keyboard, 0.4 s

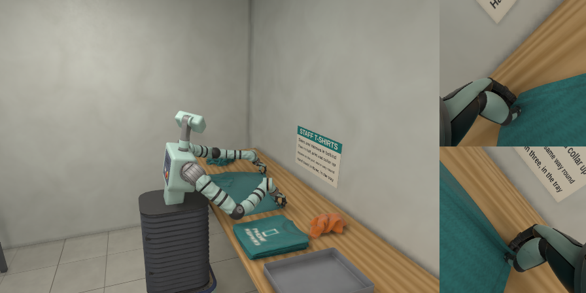R 370 949 1674, 0 100 0, 95 -1 30, 3, tips 14 35 101, 17 49 103, 3 52 103. L 332 948 2190, 2 100 1, -89 3 -45, 2, tips 14 -35 101, 17 -49 103, 3 -52 104. Base. Camera 960, 0 31 95, 100 1 0

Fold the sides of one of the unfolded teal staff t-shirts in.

R> a4 f1 s1 x3 thumb 1 6 -2 index 0 -5 -1 middle 0 -2 -1 L> a4 s2 x2 thumb 1 -9 -3 index -1 7 -2 middle 0 4 -1
